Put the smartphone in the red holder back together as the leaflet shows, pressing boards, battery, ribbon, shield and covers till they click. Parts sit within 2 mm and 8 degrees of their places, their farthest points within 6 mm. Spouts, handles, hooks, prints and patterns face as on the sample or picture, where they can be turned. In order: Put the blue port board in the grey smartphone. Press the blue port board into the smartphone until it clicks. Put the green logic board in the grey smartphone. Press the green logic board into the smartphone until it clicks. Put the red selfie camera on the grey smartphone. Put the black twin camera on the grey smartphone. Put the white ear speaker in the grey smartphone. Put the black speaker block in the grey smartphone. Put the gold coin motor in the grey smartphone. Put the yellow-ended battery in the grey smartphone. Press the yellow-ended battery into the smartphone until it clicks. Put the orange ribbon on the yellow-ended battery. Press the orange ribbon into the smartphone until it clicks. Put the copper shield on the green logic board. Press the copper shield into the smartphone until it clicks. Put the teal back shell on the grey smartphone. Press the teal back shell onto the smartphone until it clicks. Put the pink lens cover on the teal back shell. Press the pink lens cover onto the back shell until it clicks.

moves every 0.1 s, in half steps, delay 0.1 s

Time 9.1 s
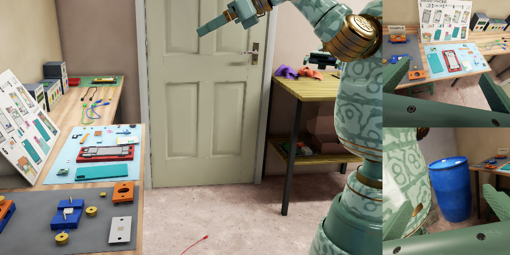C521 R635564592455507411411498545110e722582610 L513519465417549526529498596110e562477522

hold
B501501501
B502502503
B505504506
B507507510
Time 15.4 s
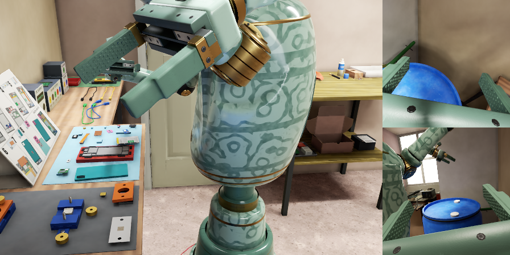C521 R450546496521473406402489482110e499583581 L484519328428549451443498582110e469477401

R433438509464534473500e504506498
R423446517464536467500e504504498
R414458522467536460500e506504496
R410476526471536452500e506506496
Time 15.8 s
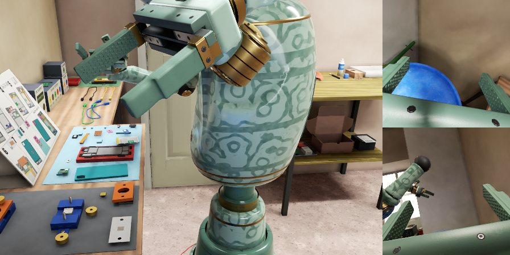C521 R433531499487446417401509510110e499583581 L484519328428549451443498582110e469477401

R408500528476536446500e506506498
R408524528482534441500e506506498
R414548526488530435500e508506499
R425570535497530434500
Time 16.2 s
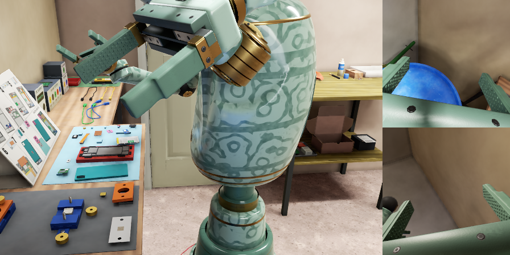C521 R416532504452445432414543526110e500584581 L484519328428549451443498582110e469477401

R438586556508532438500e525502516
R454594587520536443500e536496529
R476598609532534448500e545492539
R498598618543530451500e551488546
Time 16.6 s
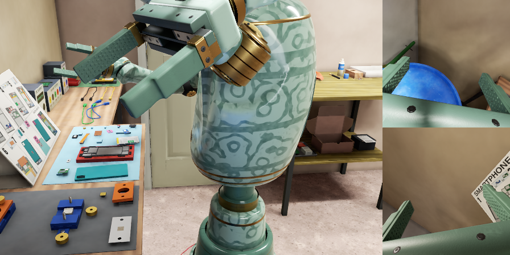C521 R403549515419477446449573545110e505584584 L484519327428549451443498582110e469477401

R518600612551522453500e549484543
R535602599557512456500e545480539
R548602586559502458500e542478535
R559598574559492458500e534478532
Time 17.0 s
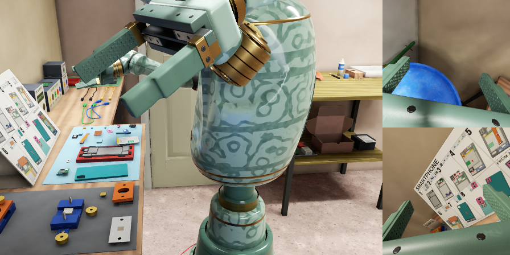C521 R407573541412528462485560579110e518579595 L484519328428549451443498582110e469477401

R568590567557486460500e528478528
R570578559555480462500e524478526
R572566555550476465500e521478521
R571554549544474467500e519478519
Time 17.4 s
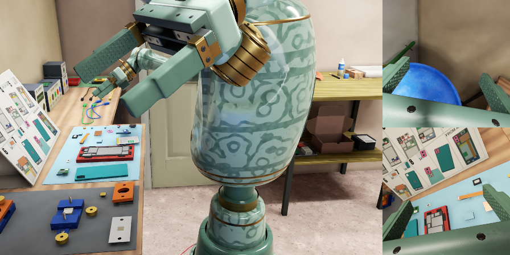C521 R422591554429565472487528595110e524575601 L484518328428549451443498582110e469477401

R567542543538474471500e515480517
R560530538532474474500e513482515
R552524534526476478500e511484513
R542516529521480483500e507486511
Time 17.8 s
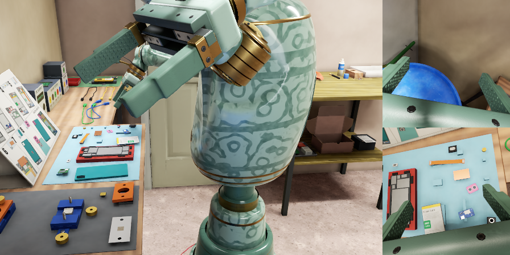C521 R435599563449584479472507596110e527571604 L484519328428549451443498582110e469477401

R533512520515484487500e505490508
R523508514511490491500e502492506
R513504509506494494500e500494504
Re498498500
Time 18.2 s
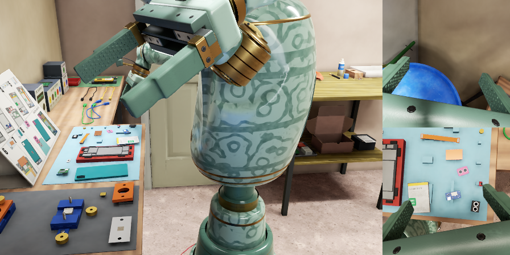C521 R441601566458589483463501593110e529570605 L484519328428549451443498582110e469477401

hold
hold
hold
R498518500500500500460
R494540500500502500460
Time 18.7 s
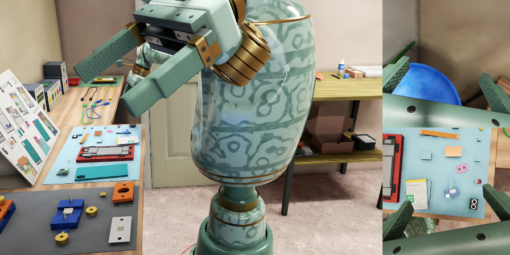C521 R442602567459590483462500593110e529569605 L484519328428549451443498582110e469477401

R490560499500502500460
R488568499500502500478e506540468
R490566501e504540466
R490558501500500500500e504532470
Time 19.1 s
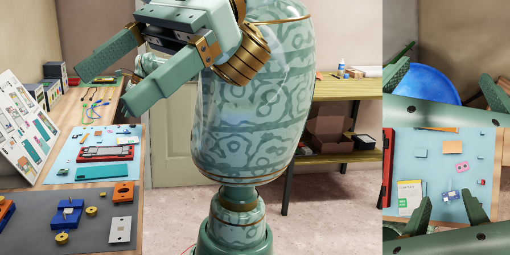C521 R440615567460590484463500593049e530578599 L484519328428549451443498582110e469477401

R492546499
R496534500
R500518500500502500500
hold
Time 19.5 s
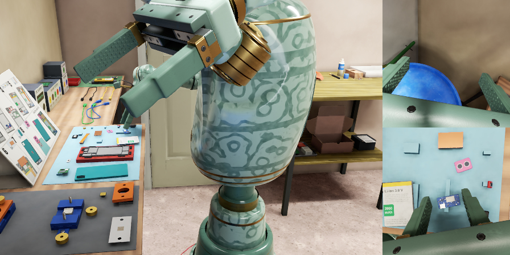C521 R438624567460590483463501593049e530581595 L484519328428549451443498582110e469477401

hold
hold
R500500500
R500502500
R500512500
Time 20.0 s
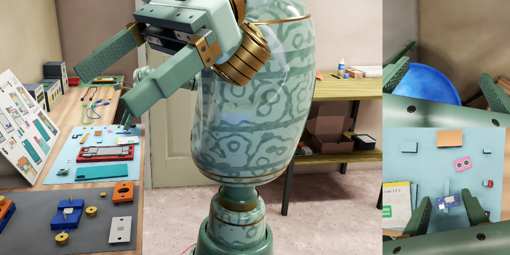C521 R438625567460590484464501593049e530581595 L484519328428549451443498582110e469477401

R502520498
R502518498
hold
hold
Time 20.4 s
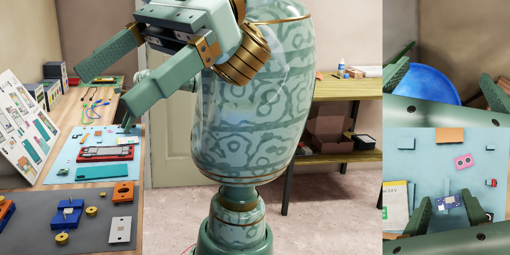C521 R439628566460590484464501593049e531582594 L484519328428549451443498582110e469477401

R500500500500500500487
hold
hold
R500498500500500500494
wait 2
R502500500
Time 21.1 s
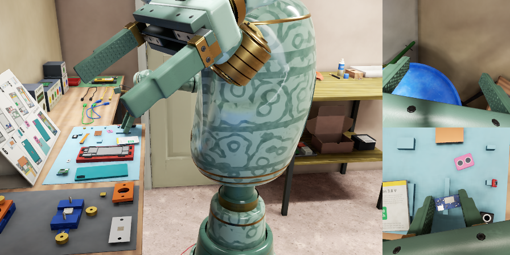C521 R438628566460590484464501593039e531582594 L484519328428549451443498582110e469477401

hold
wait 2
R500492500
R500484498
R503478480500504500500e496504496
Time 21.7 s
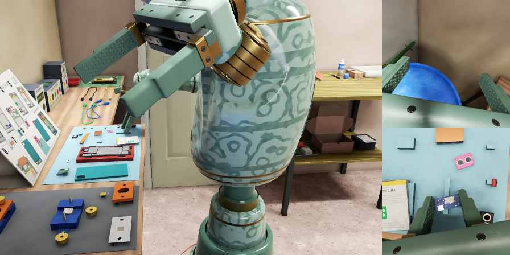C521 R439627566460590484464501593039e531582594 L484519328428549451443498582110e469477401

R507478456500508500500e495514486
R513480433500510500500e490524475
R513484421500514500500e486530465
R514488415500516500500e483534455
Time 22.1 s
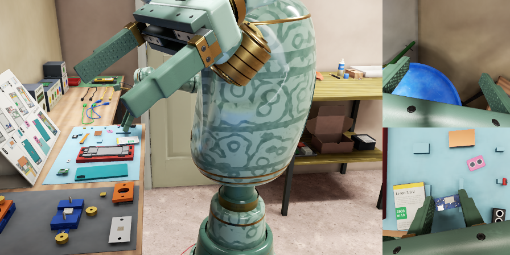C521 R440623558459590486468501595039e529585592 L484519328428549451443498582110e469477401

R514488413500514500500e482536447
R516494413500514500500e482538439
R516498415498514500500e485538433
R513502421498514500500
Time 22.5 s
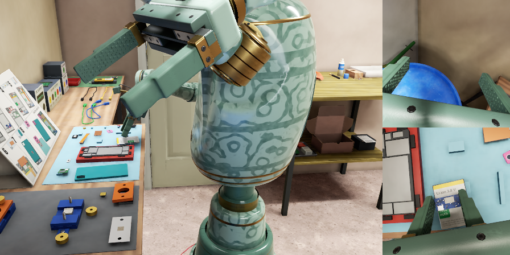C521 R443621540458590491479500598039e526592581 L484519328428549451443498582110e469477401

R513504431500512500500
R510508445500510500500
R507508460500508500500
R504506478
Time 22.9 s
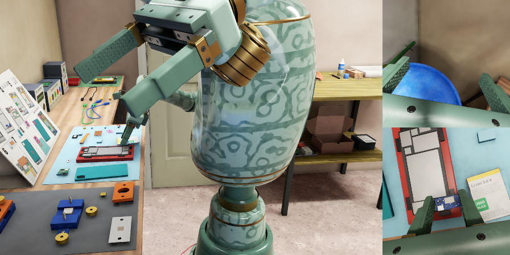C521 R445622524457590494489501599039e524599566 L484519328428549451443498582110e469477401

hold
R502500500
hold
hold
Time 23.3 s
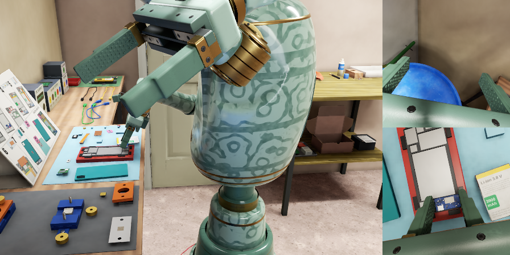C521 R446623522457590495490500599039e524599566 L484519328428549451443498582110e469477401

hold
R502506498
R502510496
R502510498
R500504500500500500510
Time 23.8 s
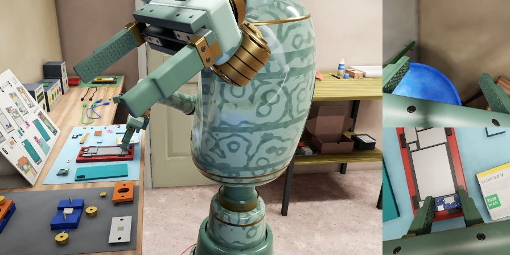C521 R446624522457590495490500599039e524599566 L484519328428549451443498582110e469477401

R500502500500500500505
hold
hold
hold
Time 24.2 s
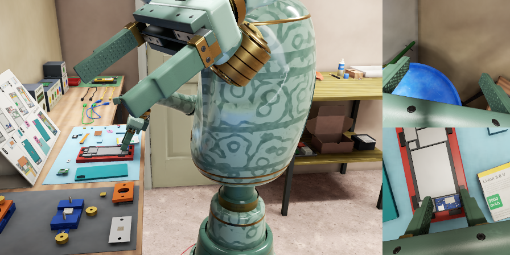C521 R446625522457590495490500599044e524599566 L484519328428549451443498582110e469477401

hold
hold
R498492500
R498488500500500500470
R498490500
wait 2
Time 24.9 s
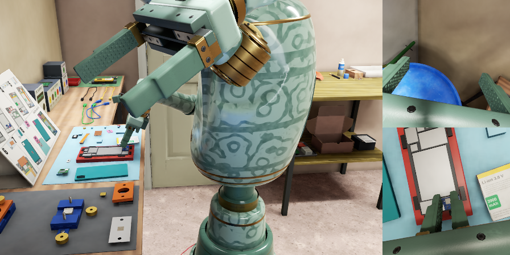C521 R446623522457590495490500599014e523599566 L484519328428549451443498582110e469477401

hold
R502504500
R502512500
R500518500
R500520502
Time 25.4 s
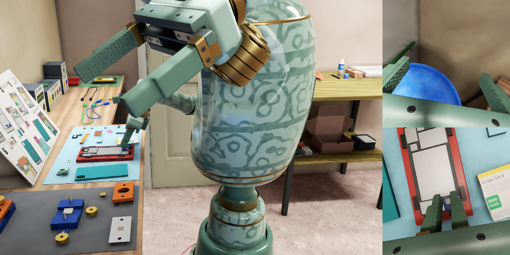C521 R446624522457590495490500599014e524599566 L484519328428549451443498582110e469477401

R500520502
hold
hold
hold
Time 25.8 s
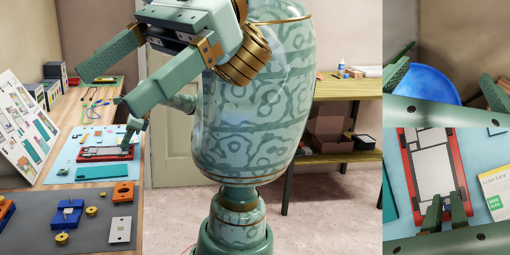C521 R446625522456590495490500599014e524599567 L484519327428549451443498582110e469477401

hold
R500518500e486488525
Re466470554
Re453458567
R502518500e449454565
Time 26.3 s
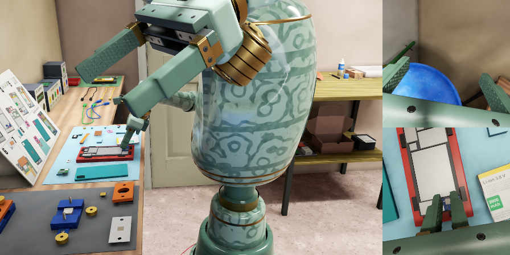C521 R445625522456589495490500599014e518594575 L484518328428549451443498582110e469477401

Re448452557
Re448450551
Re449448543
R502512502e458456531
